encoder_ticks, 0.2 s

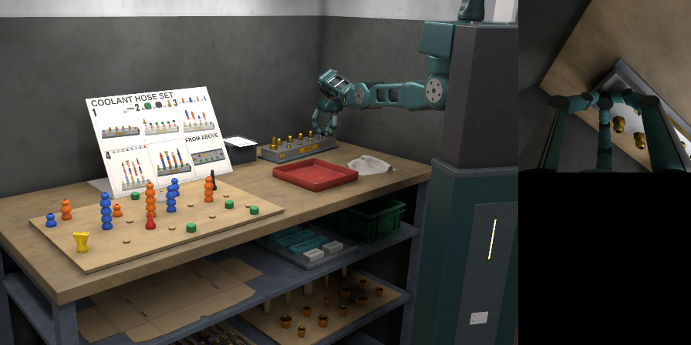R joints -13 73 28 -36 -69 -114, 765 96 61, 22 6 -97, -68 72 -11, 21, tips 0 -18 152, 16 9 151, -17 10 152. Torso joints 558. Base. Camera -1182 781 548, 93 -20 -31, -21 -98 2
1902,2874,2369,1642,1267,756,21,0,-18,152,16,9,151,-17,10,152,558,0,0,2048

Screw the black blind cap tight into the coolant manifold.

1903,2872,2378,1649,1267,743,6,0,-4,145,0,0,141,0,0,142,558,0,0,2048
